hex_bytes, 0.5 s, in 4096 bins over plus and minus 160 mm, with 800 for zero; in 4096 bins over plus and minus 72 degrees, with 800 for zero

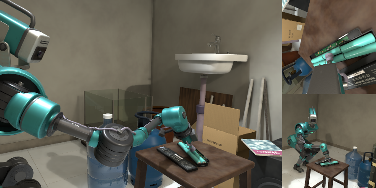R 215 353 880, 46 83 33, -11 42 -90, 40. Camera 836, 0 15 99, 100 -2 0

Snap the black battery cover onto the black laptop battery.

7CF8227DB800800800000
